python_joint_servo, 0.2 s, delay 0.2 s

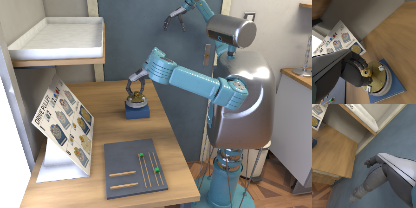R joints 157 68 -93 101 -80 103 -146, 417 -366 383, 0 0 -100, 100 0 0, 96, tips 15 -12 123, 21 106 124, 4 106 125. L joints 120 13 -101 95 74 -96 112, 546 56 131, 0 0 -100, -85 -53 0, 33, tips 15 -23 124, 24 -71 125, 7 -71 125. Torso joints 245. Base. Camera 215 1153 694, 17 -86 -48, -98 -21 2
right.servo_j([2.738, 1.181, -1.623, 1.761, -1.392, 1.804, -2.545])
right.gripper.move(0.096)
right.move_thumb(0.015, -0.012, 0.123)
right.move_index(0.021, 0.106, 0.124)
right.move_middle(0.004, 0.106, 0.125)
left.servo_j([2.092, 0.222, -1.771, 1.655, 1.294, -1.670, 1.947])
left.gripper.move(0.033)
left.move_thumb(0.015, -0.023, 0.124)
left.move_index(0.024, -0.071, 0.125)
left.move_middle(0.007, -0.071, 0.125)
torso.move(0.245)
base.move(0.000, 0.000, 0.000)

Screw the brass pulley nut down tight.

right.servo_j([2.739, 1.179, -1.624, 1.759, -1.392, 1.804, -2.545])
left.servo_j([2.078, -0.057, -1.853, 1.150, 1.604, -1.962, 2.463])
left.gripper.move(0.026)
left.move_thumb(0.015, -0.028, 0.124)
left.move_index(0.024, -0.067, 0.125)
left.move_middle(0.007, -0.066, 0.125)
